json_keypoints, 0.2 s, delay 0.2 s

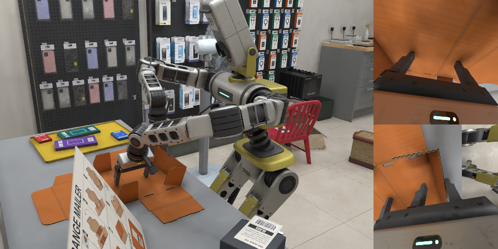R 381 -1 64, 0 0 -100, -99 -17 0, 45. L 503 71 18, 7 -43 -90, 99 17 0, 100. Base. Camera 734 1120 602, -36 -87 -34, -92 38 1
{"right": {"points": [381.2, -0.9, 184.2, 413.2, 4.8, 64.2, 349.3, -5.9, 64.2]}, "left": {"points": [494.6, 122.1, 125.8, 562.5, 80.6, 17.8, 444.4, 60.6, 17.7]}, "base": [0.0, 0.0, 0.000]}

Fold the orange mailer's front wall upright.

{"right": {"points": [383.5, -0.3, 182.2, 394.0, 0.8, 62.2, 374.1, -2.4, 62.2]}, "left": {"points": [492.7, 120.0, 112.8, 560.3, 79.5, 4.2, 441.9, 60.1, 4.0]}, "base": [-0.1, 0.0, 0.000]}
